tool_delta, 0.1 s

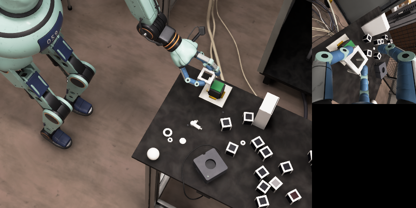R 199 1459 836, 74 57 -36, -15 -38 -91, 57, tips 0 -35 147, 35 21 147, -29 17 146. Base. Camera 1594, 2 90 45, 100 -2 0

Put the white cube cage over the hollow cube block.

R521499525501501500485t500505499i500500500m505493498 B500500500
